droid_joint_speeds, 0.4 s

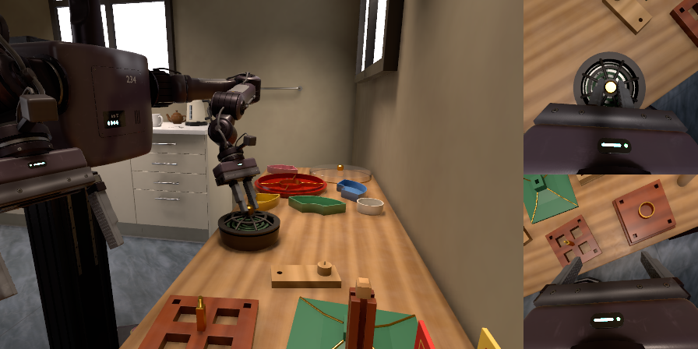R joints 109 101 -93 130 -83 -10 -52, 408 -414 185, 45 -7 -89, -17 -99 0, 110. L joints 92 46 -102 129 -58 -30 -46, 440 65 90, 45 -26 -85, -51 -86 0, 23. Torso joints 663. Base. Camera 723 -651 363, -32 92 -24, 94 33 0

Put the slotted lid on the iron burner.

[0.00, 0.00, 0.00, 0.00, 0.00, 0.00, 0.00, 0.00, -0.03, -0.01, -0.01, -0.01, 0.03, -0.03, -0.02, 1.00, 0.000, 0.000, 0.000, 0.000]
